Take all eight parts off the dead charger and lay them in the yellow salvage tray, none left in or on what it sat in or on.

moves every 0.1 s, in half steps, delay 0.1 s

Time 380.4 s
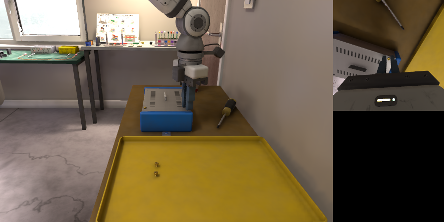C524 R516566404501600500545500410009e440457382

R498500500500494500500
R498500500500470500500
R498500500500442500500
R498500500500414502500
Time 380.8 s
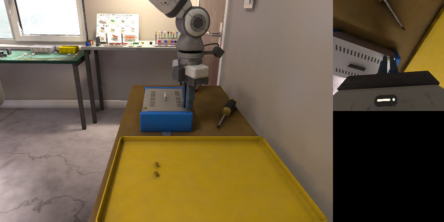C524 R516566404501600500557500418007e440457382

R500500500500396502500
R500500500500388500500
R500500500500386500500
R500500500500386500500
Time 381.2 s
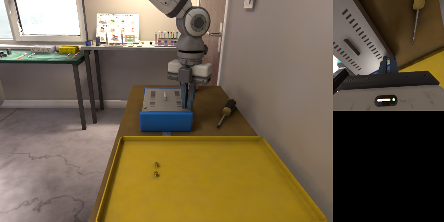C524 R515566404500600500598500479007e440457382

R500500500500386500500
R500500500500386500500
R500500500500386500500
R500500500502386500500
